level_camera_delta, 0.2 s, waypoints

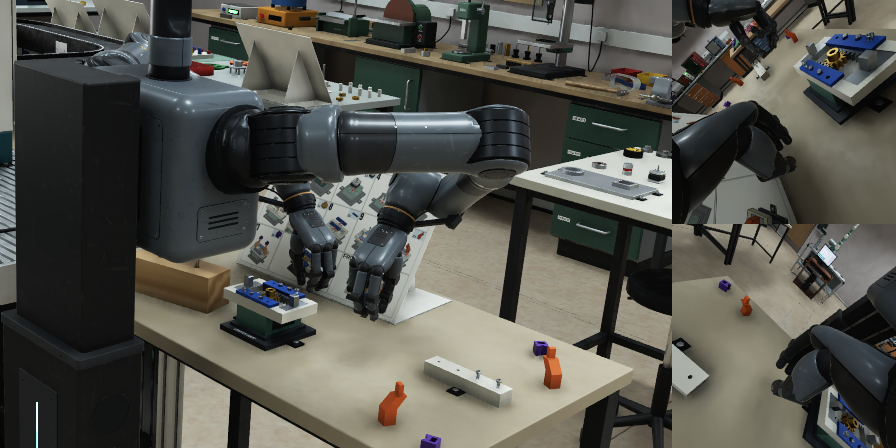R 118 632 1598, -1 100 0, -57 0 -82, 18, tips 17 29 123, 25 64 124, 6 64 125, -13 40 66. L 1 689 1852, 0 100 0, -66 0 75, 19, tips 17 -29 123, 25 -64 125, 6 -64 125, -13 -41 67. Base. Camera 734, 2 29 96, 100 -8 0

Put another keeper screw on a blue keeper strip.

R550510480500487499501t500500501i500501500m500500500r500500499 L501500500500499500501t500500500i500499500m500500500r500500500 B500500500
